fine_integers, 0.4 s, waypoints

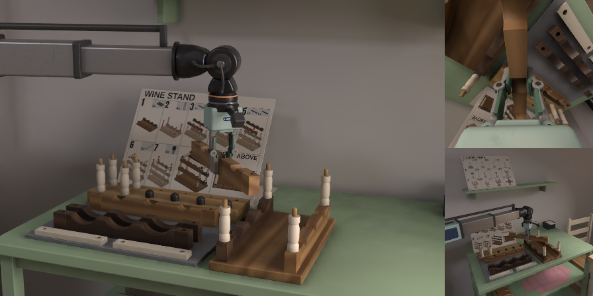R 865 169 971, 0 0 -100, -75 -67 0, 24. Camera 1332 -1122 1336, -33 92 -23, 94 34 1
86473,16920,97118,28657,-12815,-8,2371

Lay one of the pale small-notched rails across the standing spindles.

100107,16964,98880,24658,-19495,-9,42
